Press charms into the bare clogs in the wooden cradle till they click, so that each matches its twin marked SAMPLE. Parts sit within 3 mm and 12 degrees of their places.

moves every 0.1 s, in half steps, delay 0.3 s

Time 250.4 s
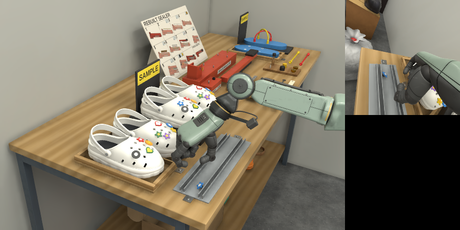C528 R517652464495600506408498461021t522529628i522584630m508552590r486549579e627598448

R510510488501466490500
R510512488500468492500
R510516488500472492500
R507514490500478494500
R507512492499484496500
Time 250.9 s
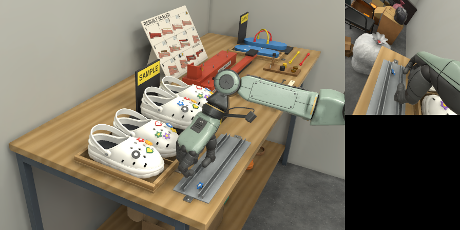C528 R520655461502600508427507432021t522529628i522584630m508552590r486549579e618596451

R506510493501490496500
R506510495501494498500
R507506498
R508502500
R510500501
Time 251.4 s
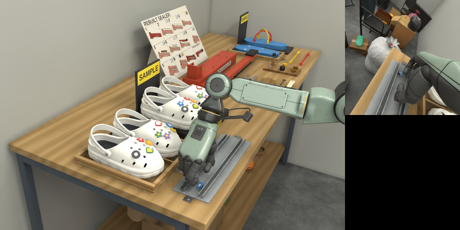C528 R523659459506599509442510419021t522529628i522584630m508552590r486549579e614595452

R510498501
R510500501
R510500501
R510500501
R510500501
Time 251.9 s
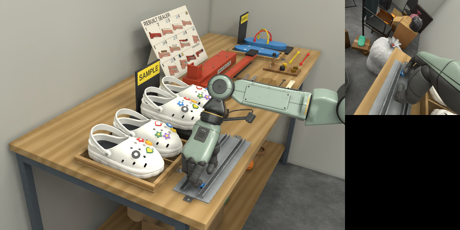C528 R525660458505599509443510418021t522529628i522584630m508552590r486549579e615595452

R510500501
R508498500
R506492500
R502484499498500499500
R491486495492498498500
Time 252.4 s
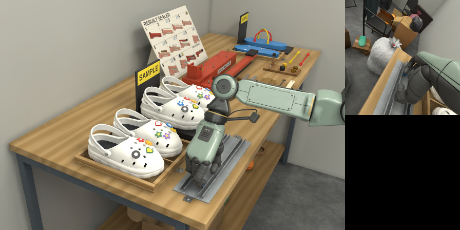C528 R527659459505599509443510419021t522529628i522585631m508552590r486549579e618596451

R481492494487496496500
R476494495484496497500
R477494493482498497500
R479492492482498497500
R479492492484496497500
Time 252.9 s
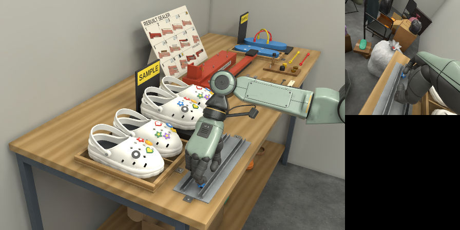C528 R527657458507600503444507417021t522529628i522584630m508552590r486549579e615595453

R487496494490498499500
R496498499
hold
hold
hold
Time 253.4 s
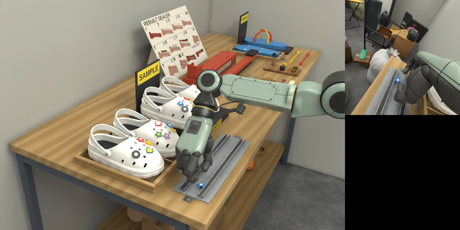C528 R521655455509599489447496416021t522529628i522584630m508552590r486549579e607591457

hold
R501516490499500496500
R503530482498500493500
R504530487497500495500
R504524495
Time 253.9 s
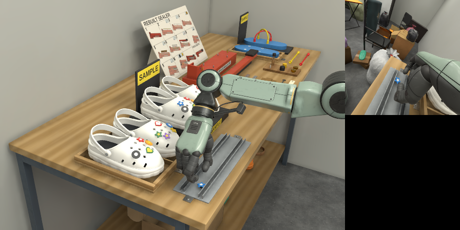C528 R521655455509599489446496416021t522529628i522584630m508552590r486549579e607592457

R502516499
R502510501
hold
hold
hold
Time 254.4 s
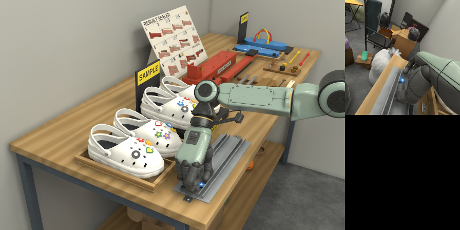C528 R522662452513598487446496416021t522529628i522584630m508552590r486549579e605591457

Rt500502500i500496500
Rt500504500i501495500
Ri500495500
R501500498t501503500i501495500
Rt500502500i500495500
Rt500502500i500495500
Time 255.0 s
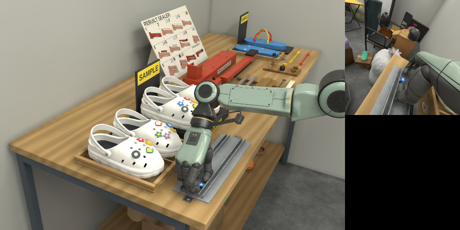C528 R522662453513598487446496416018t522530628i523581630m508552590r486549579e605591457

Rt500503500i500495500
Rt501504500i501495500
Rt501504500i501495500
Rt501504500i501495500
Rt501500500i500499500
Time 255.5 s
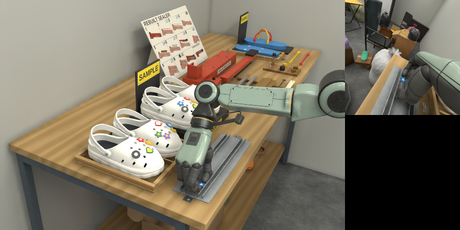C528 R522662452513598487446496416010t522534629i524574631m508552590r486549579e605591457

Rt501501499i500498498m500500498r500500498
Rm500500496r500500496
Rt500503499i500497499
Rm500500496r500500497
Rm500500497r500501498
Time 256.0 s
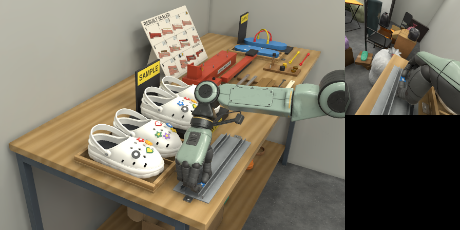C528 R522662452513598487446496416006t522536629i524570631m508552589r486549579e605591457

hold
R500500500
R499498502
R498494501
R498490501
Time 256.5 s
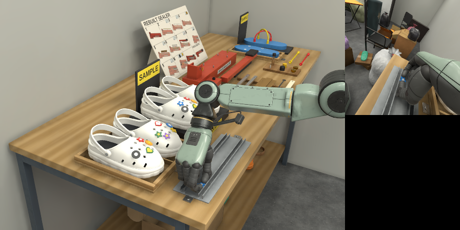C528 R522662452513598487446496416005t522537629i524570631m508553584r486550574e605591457

R498492501t501503499i501497499m500500499r500500499
hold
R500498500
hold
R500500500
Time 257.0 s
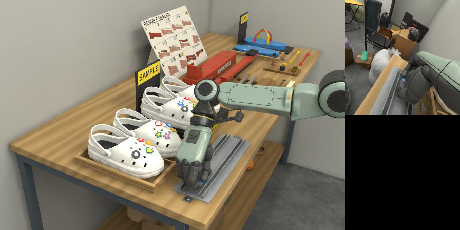C528 R522661453513598487446496416004t522538628i524569631m508552583r486550574e605591457

R498496499
R496490501
R491482504502500501500
R481472507504504501500
R471462508506508502500
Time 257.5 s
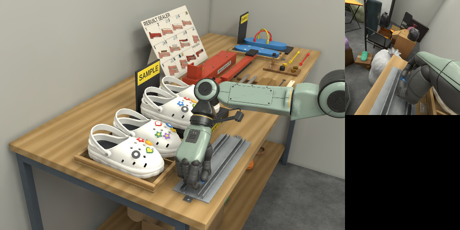C528 R522660453513598487446496416004t522538628i525568631m508552582r486550573e605591457

R461456512508512502500
R450454515511518505500
R439456517515522506500
R434460520519526508500
R429464521521530508500
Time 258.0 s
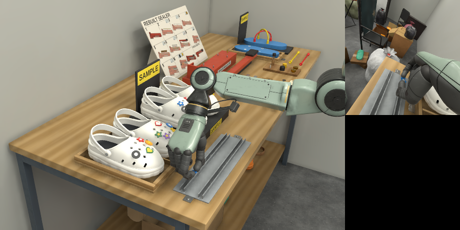C528 R515652455511599491441499419004t522538628i525568631m508552582r486550573e603590457

R427468520521530508500
R427470522521530508500
R427476522522530509500
R426484524520528510500m500500499
R433488522518524509500t501504499i500497499r500500499
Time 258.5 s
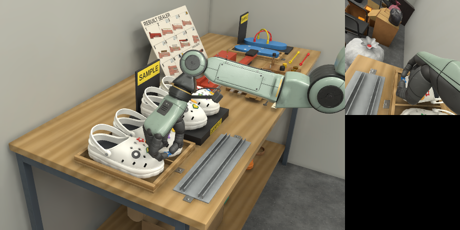C528 R496641461504600506423507437004t522538628i525568631m508552582r486550573e596587456

R444492519515520506500m500500498
R456498516511514505500r500500499
R469502514509510505500r500500499
R483504510
Rt500503499
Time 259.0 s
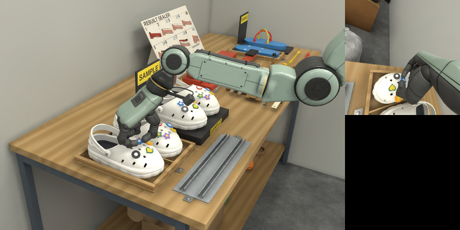C528 R477636468502597522409511460003t522538629i525568631m508552581r486550572e586581454

Rm500500501
Rr500500501
R500500500
Rm500500501
hold
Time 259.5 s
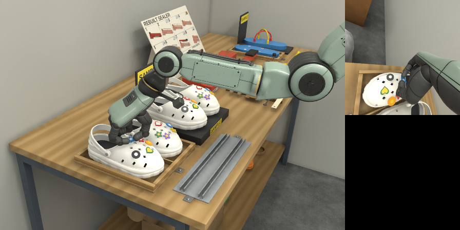C528 R472637470501597526407511464003t522538629i525568631m508552580r487550571e582579454

hold
R501510488506504493500
R502518478510506488500
R501516484507502492500
R499512496503500497500
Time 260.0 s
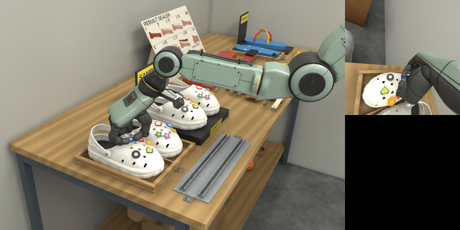C528 R472637470501597526407510464003t522538629i525568631m508552582r486550572e582579454

R499506502
R501504502
R499504502
R499504502
R499504502
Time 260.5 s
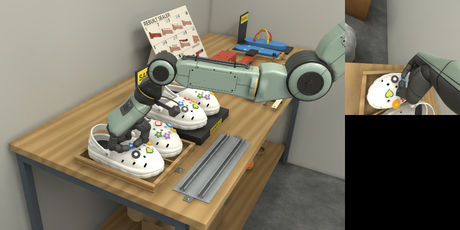C528 R473640468507595531407518467003t522538629i525568631m508552582r486550572e580577451

hold
R502502501
R504500501
R504500501
hold
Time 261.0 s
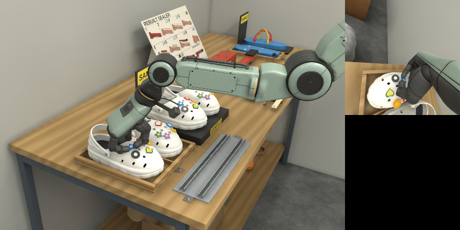C528 R473642468507595531407518467003t522538629i525568631m508552582r486550572e580577452

hold
Rt500502499i500498499
Rt500501500i500499500
Rt500499500i500501500
hold
Rt500498500i500501500
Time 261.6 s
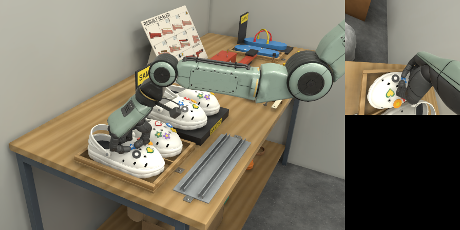C528 R473642468507595531407518467003t522538629i524568631m508552582r486550572e580577452

Ri500502500
Rt500496500i499504500
Rt500493500i499509500m500500502r500499502
Rt500492500i498511500m500500505r500499505
Rt500492501i499511500m500500506r500499505
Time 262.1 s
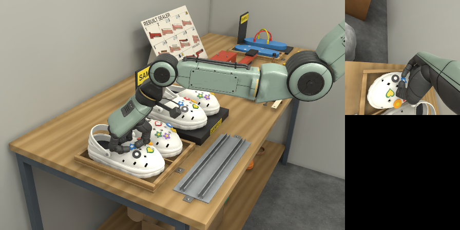C528 R473642468507595531407518467005t522537629i525570631m508552582r486550572e580577452

Rt500496500r500500504
Rt500499500m500500503r500500503
Rt500502499
hold
hold
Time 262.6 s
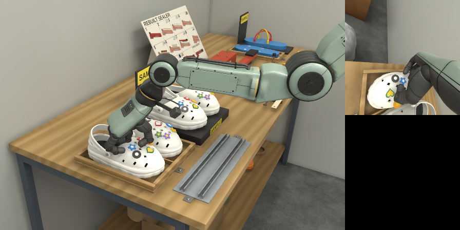C528 R473642468507595531407518467022t522527629i523584631m508552588r487549578e580577452

R501490498
R504482495500502500500
R511484497494510505500
R518494503486518511500
R519500506483520514500
R519502508483520514500
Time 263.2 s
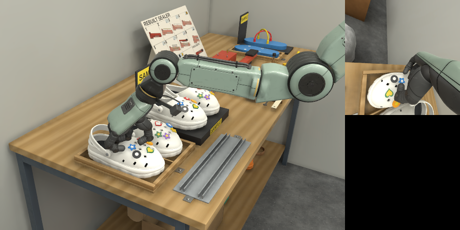C528 R474639468507595530406517469020t522529628i523584631m508552589r487549580e581578451

R517504507483520514500
R517504507485522514500
R517504507486522513500
R515506506486520513500
R509510505491512508500
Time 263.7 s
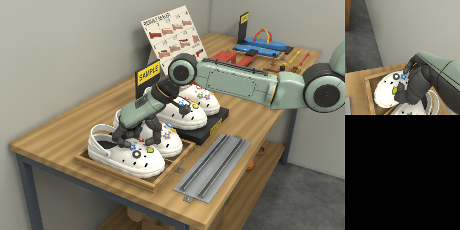C528 R478639469498599514401500486020t522529628i523584631m508552589r487549580e592585452

R503514503
R501520502499500496500
R505530504500500492500
R509544505501500490500
R513556504501500488500i499502503
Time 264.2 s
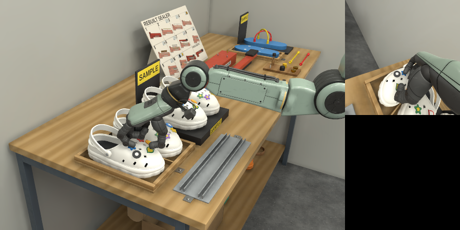C528 R480641469492599507400492499020t522529628i523583630m508552589r487549580e599589452

R517564505500500485500
R519572506499500483500i498502506
R519574506i498502508
Ri498503510
Ri498503511
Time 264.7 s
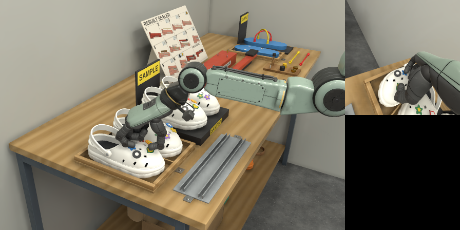C528 R480643470493599508400493498020t522529628i523583624m508552589r487549580e597588452

Rt500499501i497504512
R520570504i497504513
R518554501500500485500
R515536500499500489500
R509518498498500491500i498504508
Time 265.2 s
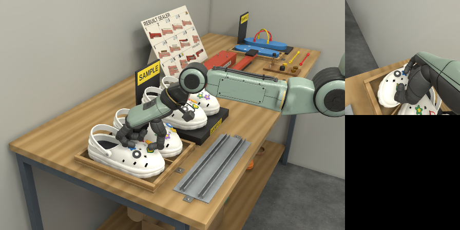C528 R480643470492599508400492498020t522528629i523582626m508552589r487549580e597588452

R505502497499500496500
R503494497i499505504
R502488499i499505502
R503488503501498498500i499503499
R508490509501496502500i501498495
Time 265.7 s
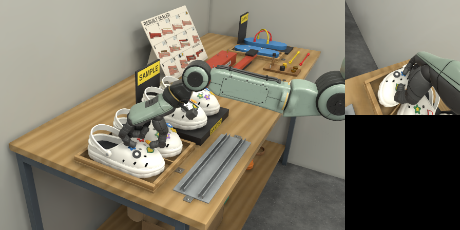C528 R481640469490599508400491498021t522528629i522583635m508552589r487549580e600590451

R518494518501492504500i501497495
R524494526502488507500i501498496
R530496534501482511500
R534496541502478515500
R537498544503476518500
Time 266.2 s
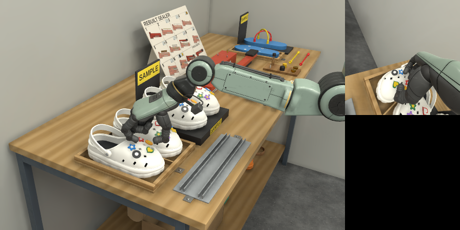C528 R484637472488599508401489493022t522528629i522585632m508552589r487549580e602590452

R539500545503476518500
R538502547501474517500
R537504546501474519500
R536504548503474520500
R538506549503474518500
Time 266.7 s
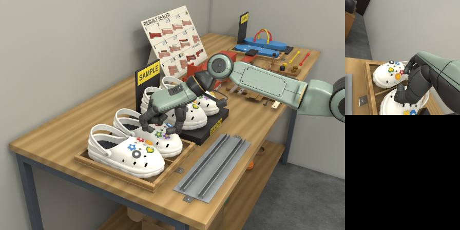C528 R493636483472596506408475472022t522528629i523584631m508552589r487549580e612594455

R534508547502476515500
R531510544502478513500
R526508539503484511500
R522508531502488509500
R515508521501492504500
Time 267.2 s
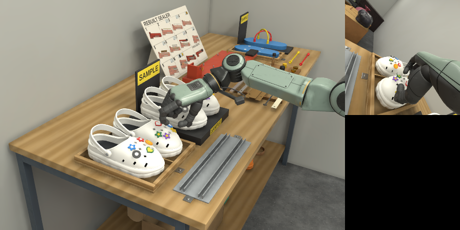C528 R502637496455589499423460450022t522528629i523584631m508552589r487549580e617594462

R508506515501496502500
R504504507
hold
hold
hold
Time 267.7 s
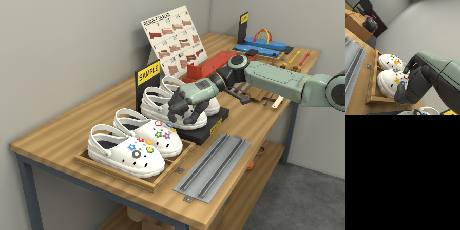C528 R507639502449586496431456443022t522528629i523584631m508552589r487549580e616593467

hold
R487512494506488500500
R477524487512478501500
R478524491508486500500
R487520496502496499500
R494512498
R498508499
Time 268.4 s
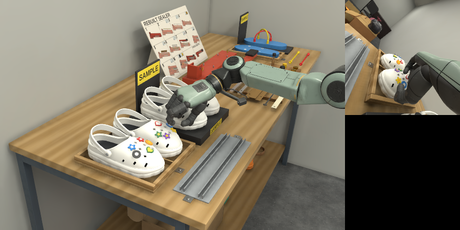C528 R504642501449586496436459435022t522528629i523584631m508552589r487549580e612591470

R498504499
hold
hold
hold
Rt500501500i500498500
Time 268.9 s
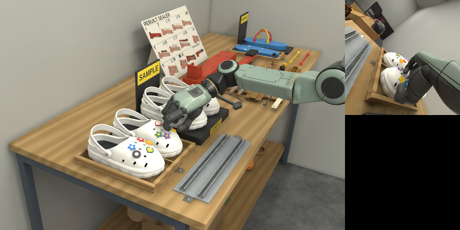C528 R502645501449586496437460434022t522528629i523584631m508552589r487549580e610589471

Rt500504500i500495500
hold
Rt500504500i501495500
Ri501495500
Rt500502500i501495500
